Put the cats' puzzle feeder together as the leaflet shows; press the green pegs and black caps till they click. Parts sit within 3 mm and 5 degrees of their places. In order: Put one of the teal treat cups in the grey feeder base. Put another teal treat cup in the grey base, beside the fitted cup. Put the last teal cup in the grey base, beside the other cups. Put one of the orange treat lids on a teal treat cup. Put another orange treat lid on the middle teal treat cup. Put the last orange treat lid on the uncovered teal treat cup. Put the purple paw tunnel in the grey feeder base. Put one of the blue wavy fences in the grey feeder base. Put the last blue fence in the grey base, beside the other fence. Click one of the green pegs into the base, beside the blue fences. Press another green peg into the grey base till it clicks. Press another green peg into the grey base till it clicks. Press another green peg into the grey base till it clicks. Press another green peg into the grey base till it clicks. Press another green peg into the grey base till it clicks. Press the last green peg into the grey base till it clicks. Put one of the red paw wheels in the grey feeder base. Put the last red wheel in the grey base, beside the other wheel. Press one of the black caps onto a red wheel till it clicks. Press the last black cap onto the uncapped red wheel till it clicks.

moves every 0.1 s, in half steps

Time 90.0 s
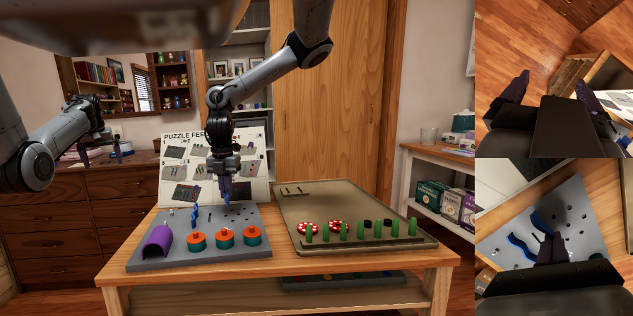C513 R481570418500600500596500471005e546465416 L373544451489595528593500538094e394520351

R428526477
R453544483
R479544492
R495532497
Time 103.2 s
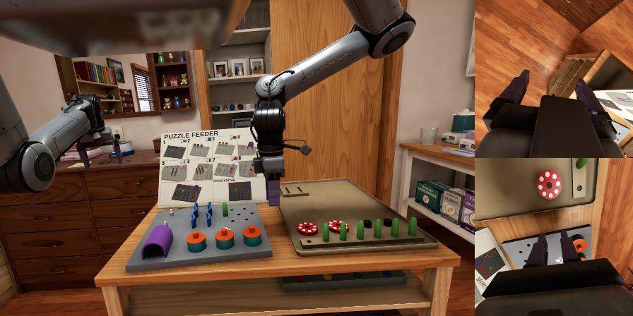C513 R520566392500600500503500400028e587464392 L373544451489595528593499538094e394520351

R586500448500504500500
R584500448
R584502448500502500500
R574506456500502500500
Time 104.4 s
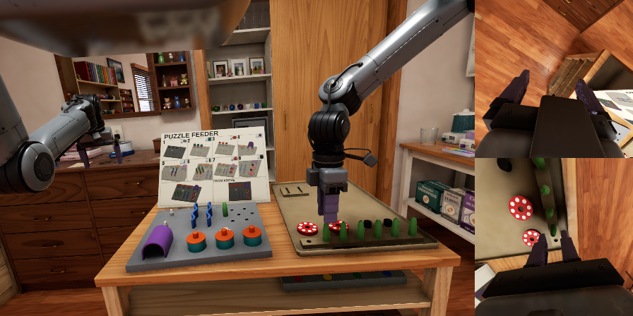C513 R547570376500600500500500400028e607454362 L373544451489595528593500538094e394520351

R499516503
R501530502
R500544500
R498552501e482524531
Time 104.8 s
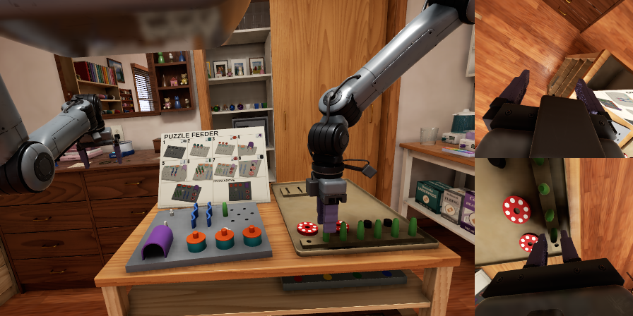C513 R547578376500600500500500400028e605458365 L373544451489595528593500538094e394520351

R500544500e485520526
R501528502e491516511
R502514499
hold
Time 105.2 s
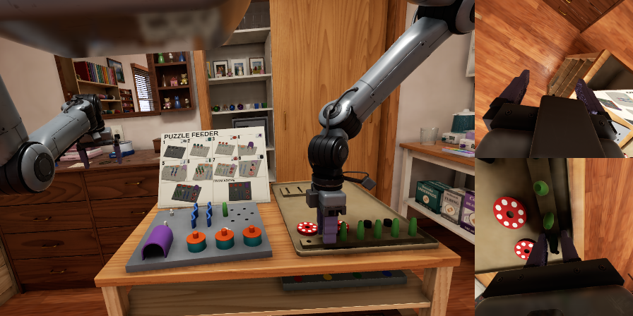C513 R547584376500600500500500400028e603461369 L373544451489595528593500538094e394520351

hold
R500498500500500500480
hold
R500500500
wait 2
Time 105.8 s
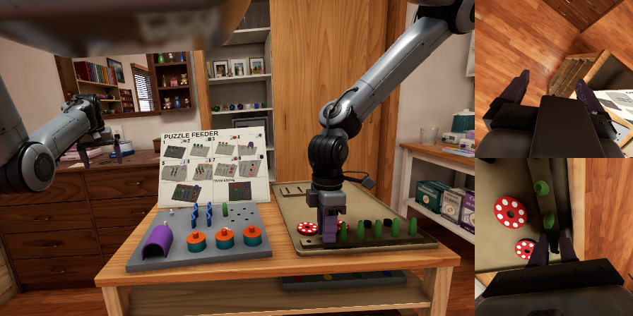C513 R547584376500600500500500400017e603461369 L373544451489595528593500538094e394520351

hold
hold
hold
R500484500
R500464500
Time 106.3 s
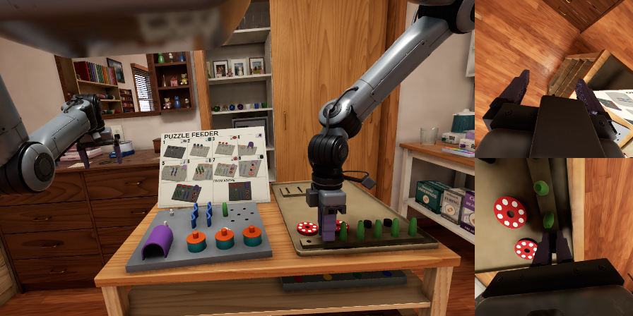C513 R547582376500600500500500400014e604460368 L373544451489595528593500538094e394520351

R499444503
R493430504
R473432521
R450444541
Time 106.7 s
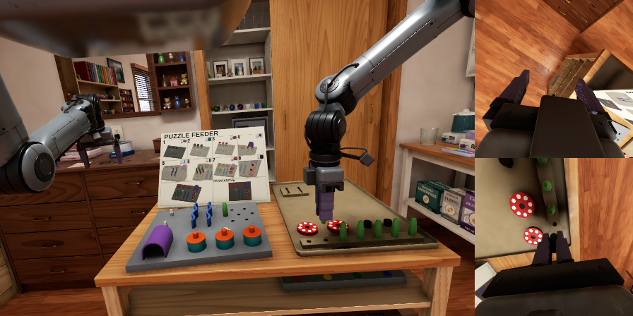C513 R544568378500600501500501400014e606455365 L374544451489596528593499538094e394520351

R432468557499498498500
R424490564
R420500565498498501500e429524602
R419502563500496500500
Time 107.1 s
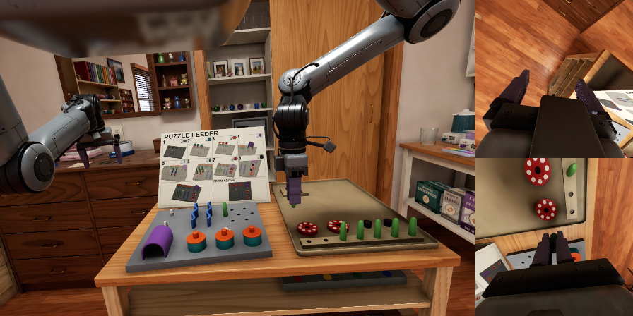C513 R528564391500600500501500400014e594460385 L373544451489595528593500538094e394520351

R420500565500496500500
R419500563500498500500
R420500565500498500500
R419500563500496500500
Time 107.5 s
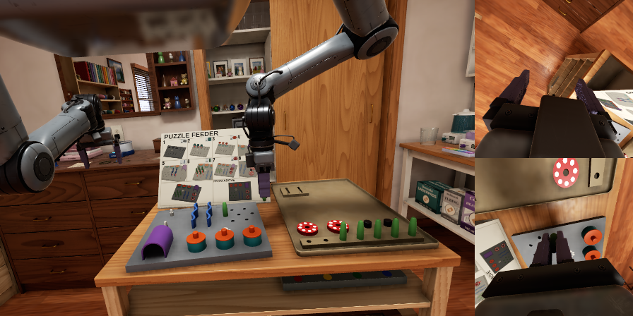C513 R510564405500600500504500400014e577464401 L373544451489595528593500538094e394520351

R421498562
R422502564
R425514561502498499500e422508537
R433530553501496502500e425512528
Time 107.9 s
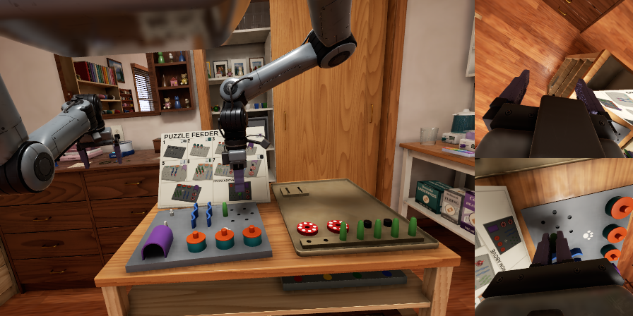C513 R493566419501600500505500400014e559466411 L373544451489595528593500538094e394520351

R458548534
R484560516
R497552503502500499500
R500536500
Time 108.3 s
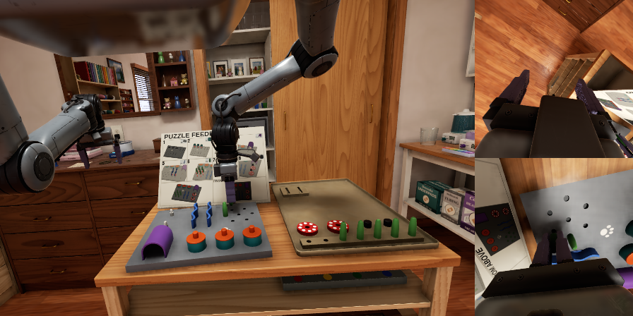C513 R487577424500600500507500400014e550472412 L373544451489595528593500538094e394520351

R500518500
hold
hold
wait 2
R500502500
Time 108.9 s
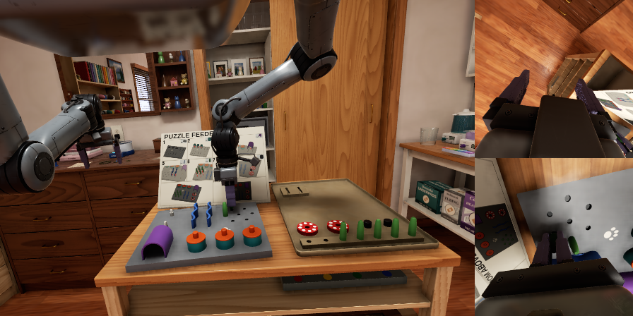C513 R487579424500600500507500400014e550473412 L373544451489595528593500538094e394520351

R500504500
R500508500
R500510500
R500512500
